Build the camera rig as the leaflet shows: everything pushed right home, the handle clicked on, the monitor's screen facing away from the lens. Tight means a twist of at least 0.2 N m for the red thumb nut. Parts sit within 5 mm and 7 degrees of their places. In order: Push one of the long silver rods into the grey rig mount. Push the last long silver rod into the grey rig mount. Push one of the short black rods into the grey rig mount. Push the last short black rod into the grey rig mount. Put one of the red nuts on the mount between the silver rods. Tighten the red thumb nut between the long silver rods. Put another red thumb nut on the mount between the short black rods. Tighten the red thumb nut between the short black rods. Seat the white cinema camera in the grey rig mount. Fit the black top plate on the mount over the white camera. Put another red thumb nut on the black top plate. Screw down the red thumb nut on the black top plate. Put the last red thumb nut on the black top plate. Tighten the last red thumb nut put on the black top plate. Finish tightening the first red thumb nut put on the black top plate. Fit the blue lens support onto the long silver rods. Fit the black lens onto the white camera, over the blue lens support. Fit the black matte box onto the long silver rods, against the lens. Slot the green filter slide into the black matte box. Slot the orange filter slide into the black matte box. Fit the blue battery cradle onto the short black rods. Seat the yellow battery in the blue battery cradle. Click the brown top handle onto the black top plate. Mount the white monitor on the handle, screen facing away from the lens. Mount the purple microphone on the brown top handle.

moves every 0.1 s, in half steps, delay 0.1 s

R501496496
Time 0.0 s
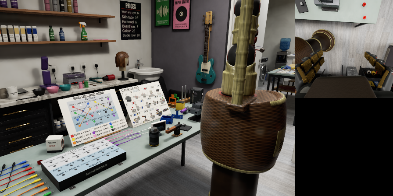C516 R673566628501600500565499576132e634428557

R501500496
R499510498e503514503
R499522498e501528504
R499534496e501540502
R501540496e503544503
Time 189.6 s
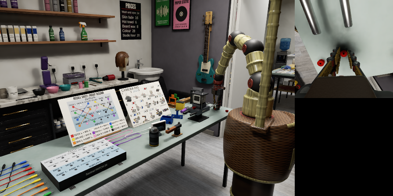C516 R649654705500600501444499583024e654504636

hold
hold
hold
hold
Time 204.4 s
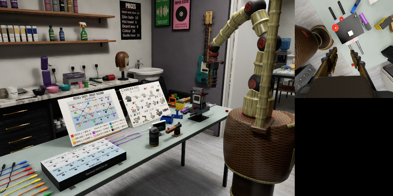C516 R622590659499600500471500596046e651463576

R590500560501512498500
R585508557501514498500
R579520552501514498500
R569538547501514498500
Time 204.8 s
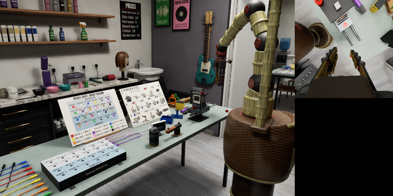C516 R643592674499600500482500598046e655466587

R559558539501514498500
R549576532501514498500
R543588527502512499500
R541594526504512499500
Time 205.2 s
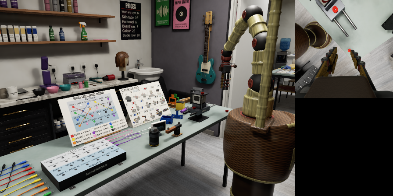C516 R654603682500600500491500600046e658471597

R539596526503514497500
R538594524501514498500
R538592523502512499500
R533586520502512499500
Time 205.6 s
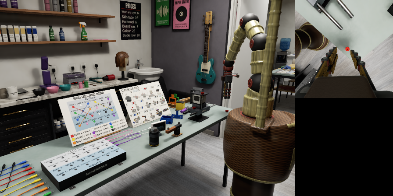C516 R663624688500600500501500600046e661481612

R525578516502512499500
R517564510502508499500
R509550504502506499500
R504530501
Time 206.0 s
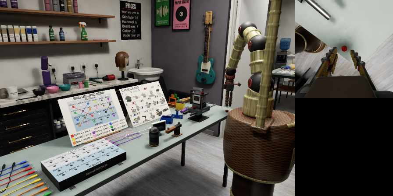C516 R669642692500600500509500600046e665492624

R501518498502502499500
R499504498502502499500
hold
hold
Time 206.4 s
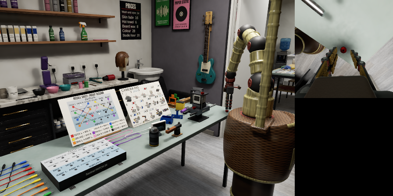C516 R670647693500600500511500599046e665495626

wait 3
R499498496
hold
R499496496
hold
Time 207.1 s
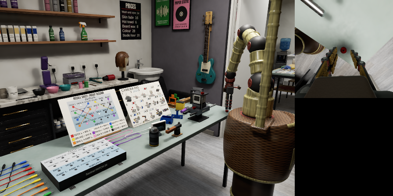C516 R670647693500600501511499599046e665495626

hold
R501500498500498500500
R499506496500494500500
R499514496500492500500
R499518496500492500500
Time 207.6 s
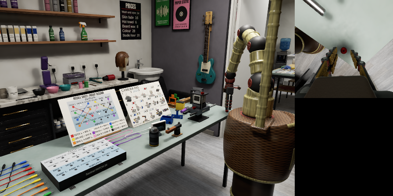C516 R669648692500600501508499600046e665495627

R499518496500494500500
R499514498
R499510498
R501506498
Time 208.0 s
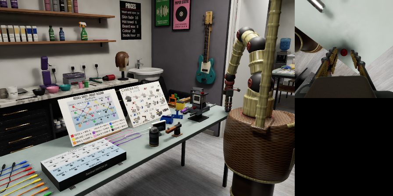C516 R669653692500600500505500600046e665499629

hold
hold
R499496496502500499466
hold
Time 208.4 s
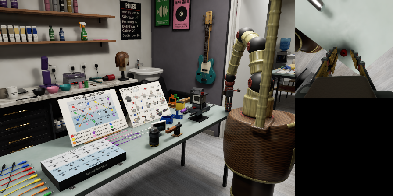C516 R669653692500600501505499600046e665499629

hold
hold
hold
hold
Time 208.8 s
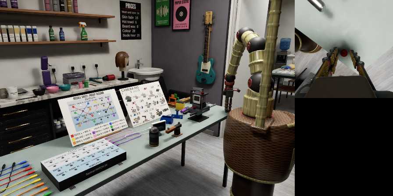C516 R669653692500600501505499600039e665499629

hold
hold
hold
hold
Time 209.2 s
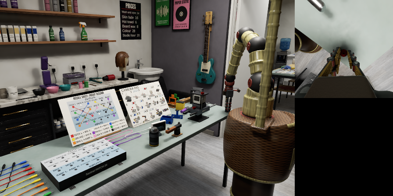C516 R669653692500600501505499600024e665499629

hold
hold
R501490498
R499482498
